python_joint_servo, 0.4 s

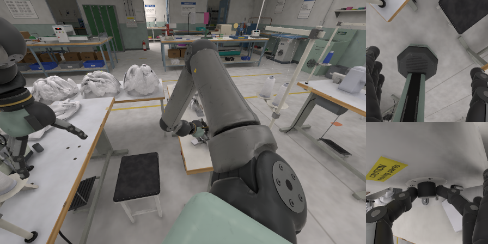R joints -54 140 -2 112 -73 -20 32, 351 -668 880, -13 -83 -54, -51 52 -68, 25, tips 0 -22 145, 23 84 143, 0 20 147, -23 79 145. L joints 134 -15 -124 60 -74 59 -109, 553 -90 1105, 0 0 -100, 0 -100 0, 126, tips 0 76 145, 23 -74 147, 0 -74 147, -23 -74 147. Torso joints 666. Camera 104 -75 1406, 45 -66 -60, -82 -57 0
right.servo_j([-0.939, 2.438, -0.030, 1.952, -1.274, -0.354, 0.562])
right.gripper.move(0.025)
right.move_thumb(0.000, -0.022, 0.145)
right.move_index(0.023, 0.084, 0.143)
right.move_middle(0.000, 0.020, 0.147)
right.move_ring(-0.023, 0.079, 0.145)
left.servo_j([2.335, -0.268, -2.157, 1.050, -1.284, 1.022, -1.903])
left.gripper.move(0.126)
left.move_thumb(0.000, 0.076, 0.145)
left.move_index(0.023, -0.074, 0.147)
left.move_middle(0.000, -0.074, 0.147)
left.move_ring(-0.023, -0.074, 0.147)
torso.move(0.666)

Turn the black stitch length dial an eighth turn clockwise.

right.servo_j([-0.939, 2.447, -0.022, 1.957, -1.283, -0.346, 0.571])
right.gripper.move(0.028)
right.move_thumb(0.000, -0.026, 0.145)
right.move_index(0.023, 0.084, 0.142)
right.move_middle(0.000, 0.023, 0.147)
right.move_ring(-0.023, 0.080, 0.144)
left.servo_j([2.335, -0.270, -2.158, 1.048, -1.284, 1.023, -1.903])
